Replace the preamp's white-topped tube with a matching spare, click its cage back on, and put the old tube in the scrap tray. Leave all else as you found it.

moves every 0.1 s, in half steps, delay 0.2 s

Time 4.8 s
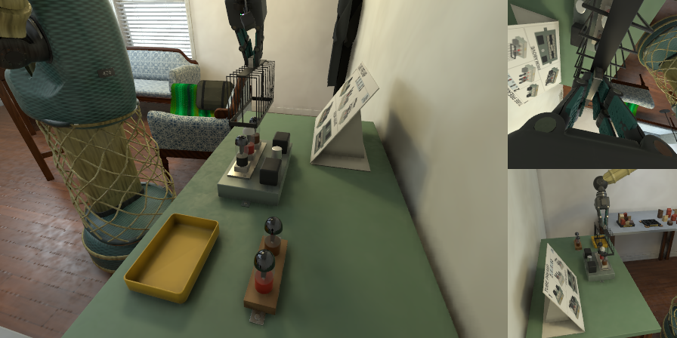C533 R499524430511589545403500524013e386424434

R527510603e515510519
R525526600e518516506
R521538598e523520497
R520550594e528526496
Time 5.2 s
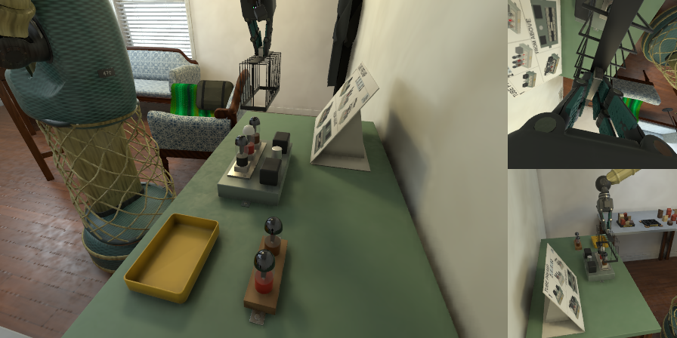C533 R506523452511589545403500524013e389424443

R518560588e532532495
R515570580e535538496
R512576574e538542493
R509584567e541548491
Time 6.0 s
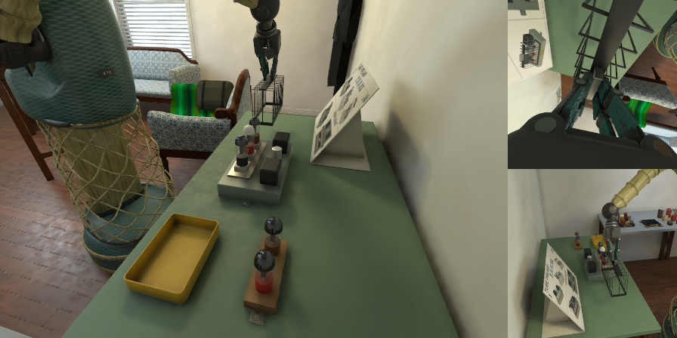C533 R513551488511589545403500524013e404440443

R499556511
R498542501
R499530498e512522486
R499516498
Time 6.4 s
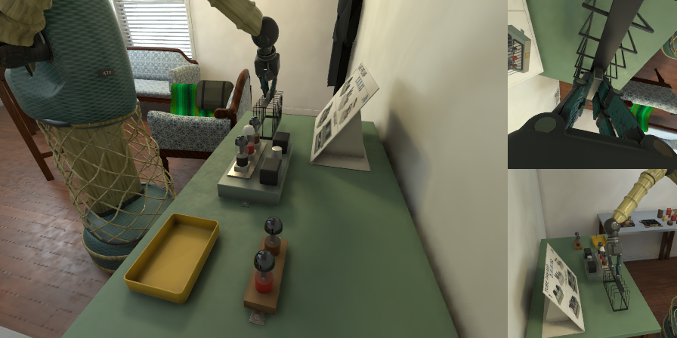C533 R514568494511589545403500524013e410449442

hold
hold
hold
R498502501500500500526
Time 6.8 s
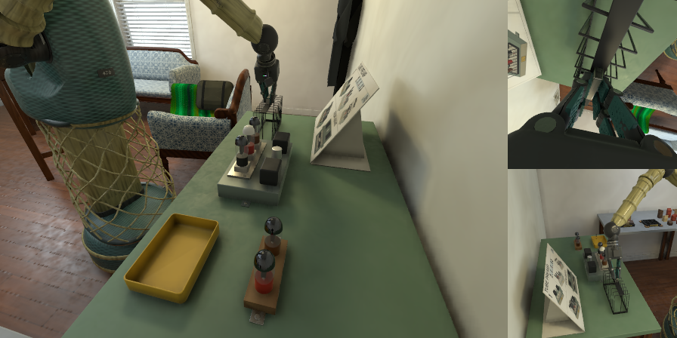C533 R514571494511588545403500524014e412452439

hold
hold
R500498500
hold
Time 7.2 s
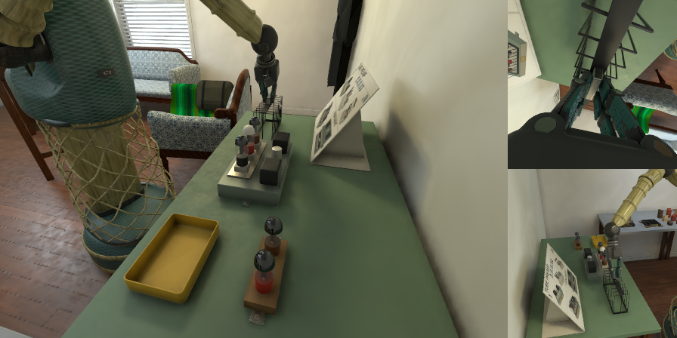C533 R513572494511588545403500524037e412452440

hold
R500500500
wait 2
R500474500
R499452498
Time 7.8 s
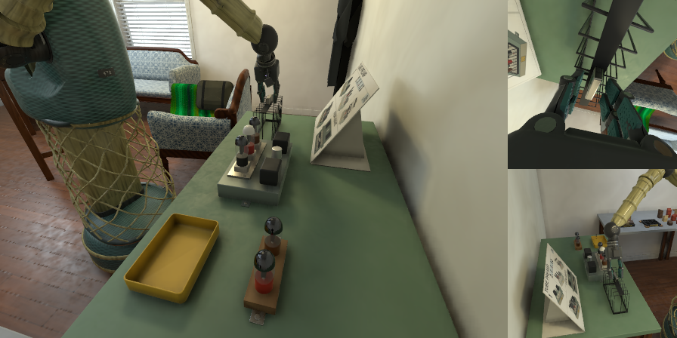C533 R514571494511588545403500524040e412452440

R494448489495494497500
R487460477491486495500
R484474464485478491500
R483486455481474489510
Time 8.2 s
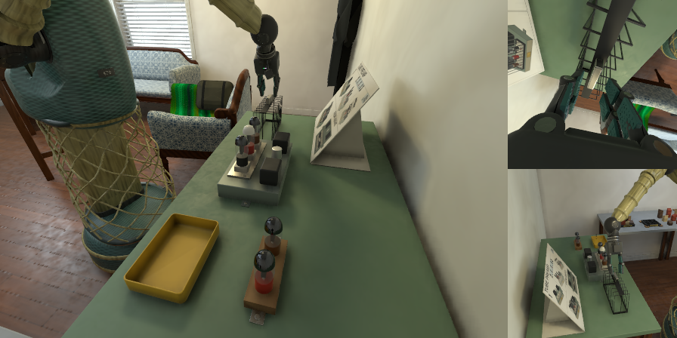C533 R513564493511589544403501522040e409447440

R480492452479472489500
R479496450479470489500
R480498449480470488500
R479500448480472488500
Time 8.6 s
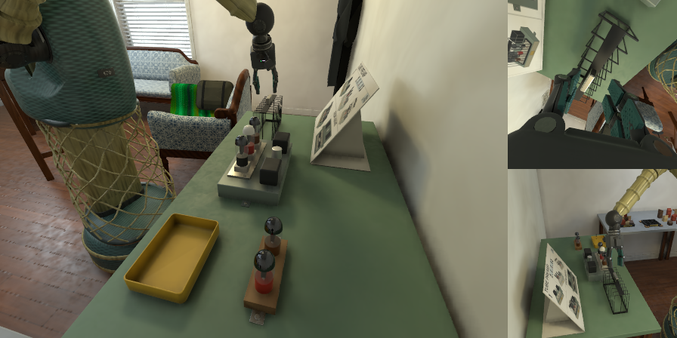C533 R509560484511593535401511503050e404440440

R479500448479472489500e479478493
R479500450479470489500
R479504450479470489500
R480506449477472487500
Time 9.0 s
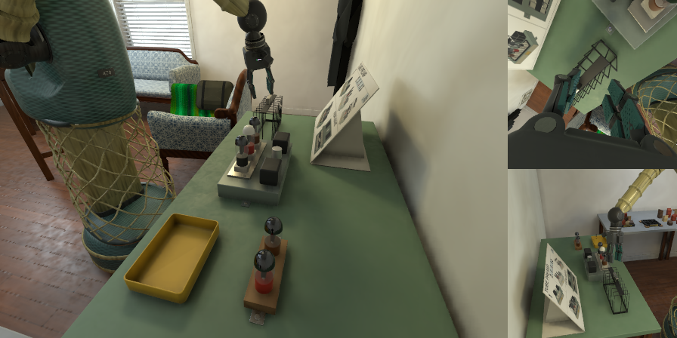C533 R505560472513596523404518479050e399435439

R480504449479472486500
R479504450480470488500
R479504448479470489500
R480506449479472489500
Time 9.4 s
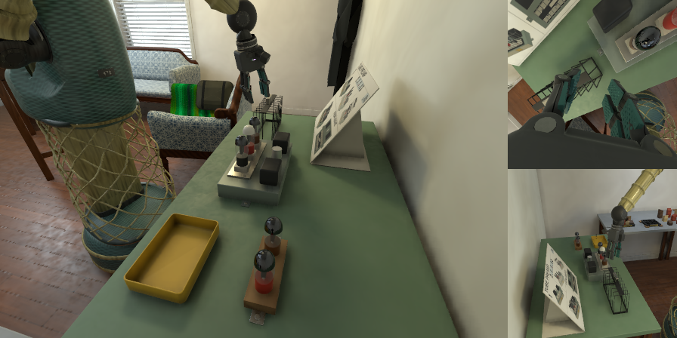C533 R500561462519598511413522456050e395431438

R480506452477472487500
R480506449479472486500
R480508449480472488500
R480508449479472489500
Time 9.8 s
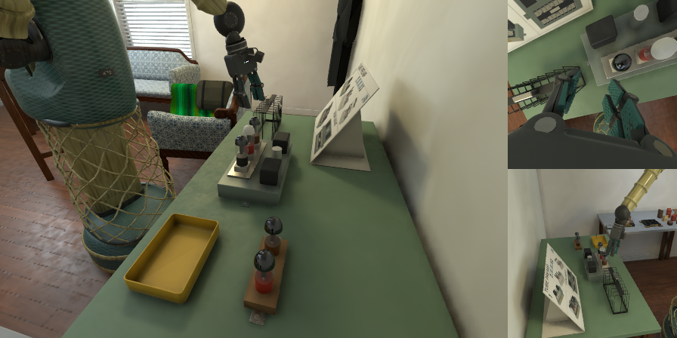C533 R496562450527596501428521434050e391426438

R480506449477472487500
R479506450479470486500
R479508450480470488500
R480510449479472489500
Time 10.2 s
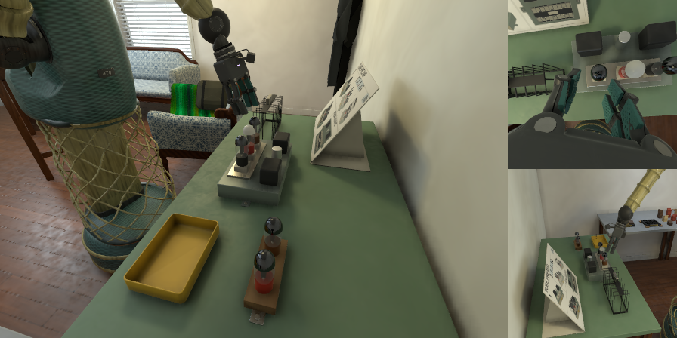C533 R492564439536593493446515418050e387423440

R482510451479474489500
R483508455480474488500
R483506455485482491500
R484506460492490496500
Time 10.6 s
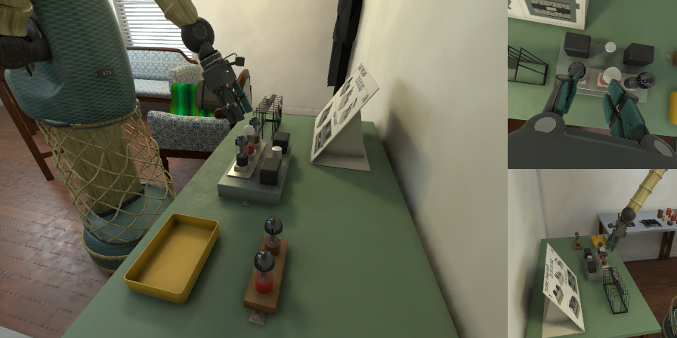C533 R487566429546588488466506406050e386421444

R491504476496496498500
R497502492499498498500
R498500501
hold
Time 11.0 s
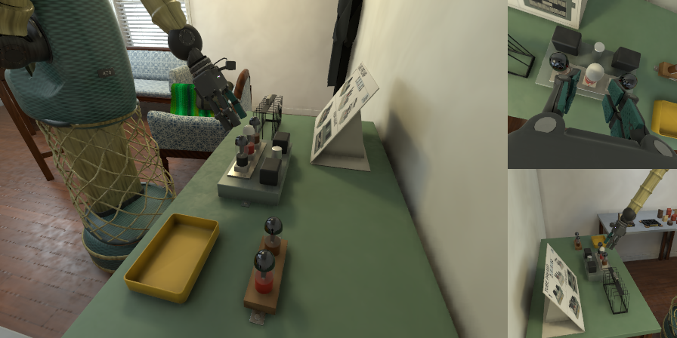C533 R484567420551585487476500403050e385420445

hold
hold
hold
hold
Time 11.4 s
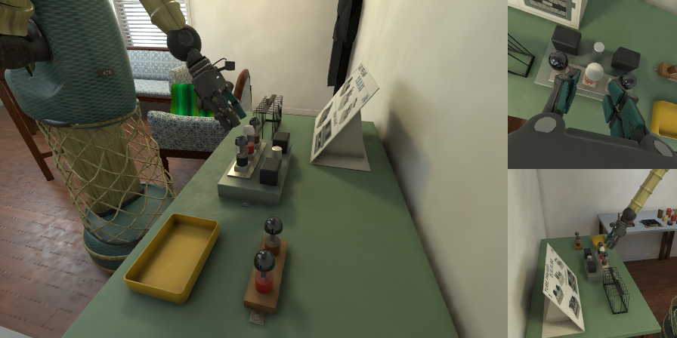C533 R484567420552585487476500403050e385420446

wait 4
R509512498
R518526496
R523534494
R525536493
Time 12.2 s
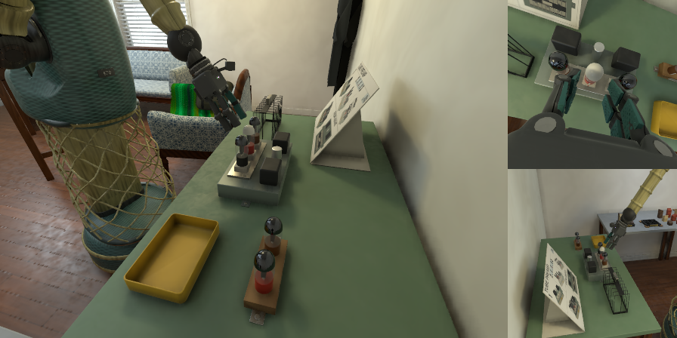C533 R484568420552585487476500403050e386421446

R523536494e532532492
R523536494
R522532496
R518524496
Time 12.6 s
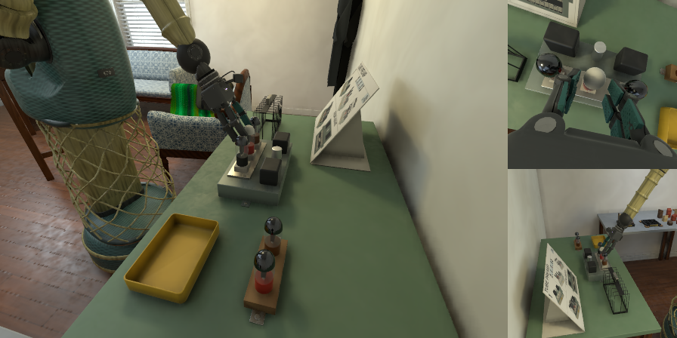C533 R490576419552585487476500403050e393427444

R509510498
hold
hold
R498500501500500500460
